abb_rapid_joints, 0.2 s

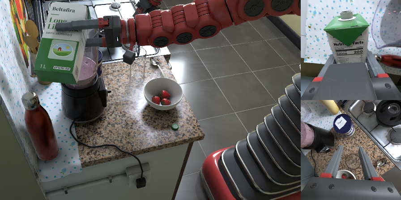R joints -9 14 29 23 46 -34 -127, 705 -314 235, 49 -12 -86, -68 -67 -29, 42. L joints -13 36 -4 -12 22 10 -87, 940 -63 413, 98 -18 -7, -12 -31 -94, 59. Torso joints 850. Camera 948 553 846, -25 -62 -74, -95 30 7
T_ROB_R: MoveAbsJ [-9.2,13.6,29.0,22.6,46.2,-34.2,-126.6], vmax, fine, tool0;
T_ROB_R: g_MoveTo 42.2;
T_ROB_L: MoveAbsJ [-13.0,35.7,-4.3,-12.3,22.0,10.0,-86.7], vmax, fine, tool0;
T_ROB_L: g_MoveTo 59.2;
Set_torso [849.7];

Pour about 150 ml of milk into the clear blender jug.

T_ROB_R: MoveAbsJ [-9.1,13.6,29.0,22.7,46.3,-34.2,-126.5], vmax, fine, tool0;
T_ROB_L: MoveAbsJ [-11.1,36.3,-5.9,-12.6,23.5,9.2,-78.4], vmax, fine, tool0;
T_ROB_L: g_MoveTo 49.2;
